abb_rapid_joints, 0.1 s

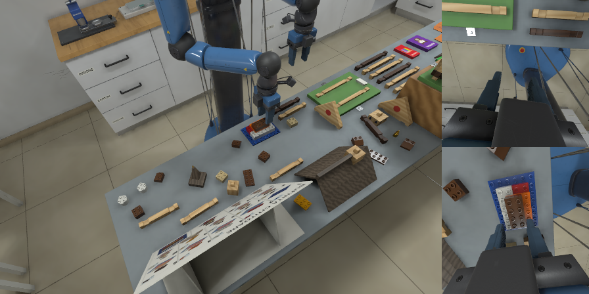R joints -39 -7 104 0 -96 124, 324 -22 83, 1 0 -100, -100 -8 -1, 39. L joints -2 -46 139 0 -94 2, 165 213 151, 0 0 -100, 0 -100 0, 50. Torso joints 747. Base. Camera 864 -355 750, -58 15 -80, 39 92 -11
T_ROB_R: MoveAbsJ [-38.7,-7.2,103.8,-0.5,-96.4,124.0], vmax, fine, tool0;
T_ROB_R: g_MoveTo 39.5;
T_ROB_L: MoveAbsJ [-1.6,-45.7,139.3,0.1,-93.7,1.7], vmax, fine, tool0;
T_ROB_L: g_MoveTo 49.6;
Set_torso [747.0];
Set_base [0.0,0.0,0.0];

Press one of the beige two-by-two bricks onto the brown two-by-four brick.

T_ROB_R: MoveAbsJ [-42.9,-1.6,98.7,-0.1,-97.2,128.9], vmax, fine, tool0;
T_ROB_R: g_MoveTo 43.5;
T_ROB_L: MoveAbsJ [-1.4,-45.6,139.3,0.1,-93.7,1.5], vmax, fine, tool0;
Set_base [0.0,0.1,0.0];
